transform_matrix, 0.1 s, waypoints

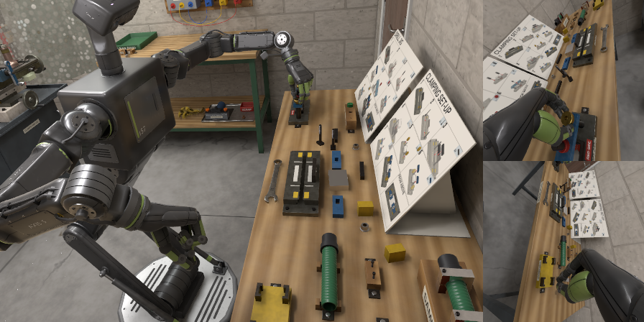R 453 -447 202, 35 -20 -91, 40 91 -4, 0, tips 14 37 123, 19 48 125, 6 44 68, -10 41 60, -22 40 55. L 445 468 96, 0 0 -100, -74 68 0, 21, tips 18 -29 124, 23 -67 125, 6 -62 125, -10 -41 57, -21 -41 52. Base. Camera 748 -837 703, -34 77 -54, 94 33 -12
right matrix: -0.844 0.404 0.353 0.453 0.355 0.914 -0.198 -0.447 -0.403 -0.042 -0.914 0.202; gripper: 0.000; thumb: 0.014 0.037 0.123; index: 0.019 0.048 0.125; middle: 0.006 0.044 0.068; ring: -0.010 0.041 0.060; little: -0.022 0.040 0.055
left matrix: -0.677 -0.736 -0.005 0.445 -0.736 0.677 -0.005 0.468 0.007 0.000 -1.000 0.096; gripper: 0.021; thumb: 0.018 -0.029 0.124; index: 0.023 -0.067 0.125; middle: 0.006 -0.062 0.125; ring: -0.010 -0.041 0.057; little: -0.021 -0.041 0.052
base: 0.000 0.000 0.000

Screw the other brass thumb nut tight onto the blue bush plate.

right matrix: -0.843 0.404 0.354 0.453 0.355 0.914 -0.196 -0.449 -0.403 -0.040 -0.914 0.201; thumb: 0.015 0.039 0.122; index: 0.018 0.050 0.125; ring: -0.010 0.042 0.061; little: -0.021 0.040 0.055
left matrix: -0.824 -0.566 -0.012 0.443 -0.566 0.824 -0.010 0.464 0.015 -0.002 -1.000 0.096; gripper: 0.000; thumb: 0.011 -0.050 0.117; index: 0.022 -0.055 0.122; middle: 0.006 -0.054 0.122; ring: -0.010 -0.040 0.058; little: -0.021 -0.040 0.053
